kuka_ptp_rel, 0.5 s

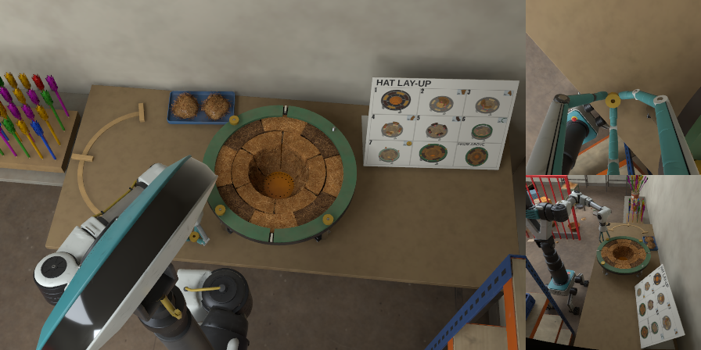R joints 90 -7 103 125 -79 -81 33, 228 -482 36, 0 0 -100, -88 -47 0, 23, tips 0 -19 199, 15 9 199, -15 9 198. Torso joints 312. Base. Camera -141 179 1748, 11 -46 -88, -98 -18 -2

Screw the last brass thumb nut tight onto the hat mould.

PTP_REL {A1 8.72, A2 3.79, A3 -12.18, A4 0.18, A5 -14.33, A6 -5.56, A7 -39.43}
GRIP(8.8)
